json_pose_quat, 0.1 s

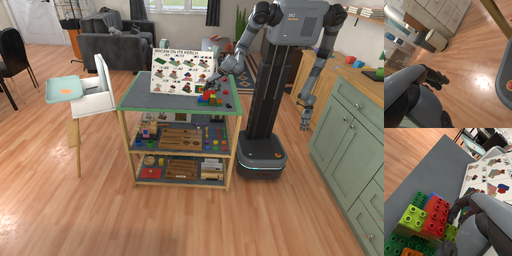R 225 -494 874, -2 10 -99, -23 -97 -10, 14, tips 17 25 107, 26 66 108, 6 45 65, -13 42 58. L 112 261 535, 20 14 -97, -85 52 -9, 96, tips 17 13 122, 29 -106 123, 6 -107 125, -18 -107 121. Base. Camera 1532 -633 1520, -81 1 -59, -1 100 2
{"right": {"position": [0.225, -0.494, 0.874], "rotation": [0.051, -0.992, 0.117, 0.016], "gripper": 0.014, "thumb": [0.017, 0.025, 0.107], "index": [0.026, 0.066, 0.108], "middle": [0.006, 0.045, 0.065], "ring": [-0.013, 0.042, 0.058]}, "left": {"position": [0.112, 0.261, 0.535], "rotation": [0.121, -0.489, 0.864, 0.014], "gripper": 0.096, "thumb": [0.017, 0.013, 0.122], "index": [0.029, -0.106, 0.123], "middle": [0.006, -0.107, 0.125], "ring": [-0.018, -0.107, 0.121]}, "base": [0.000, 0.000, 0.000]}

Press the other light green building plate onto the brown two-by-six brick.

{"right": {"position": [0.224, -0.494, 0.871], "rotation": [0.053, -0.992, 0.117, 0.018], "gripper": 0.000, "thumb": [0.018, 0.028, 0.106], "index": [0.026, 0.063, 0.107], "ring": [-0.013, 0.042, 0.057]}, "left": {"position": [0.112, 0.260, 0.535]}}
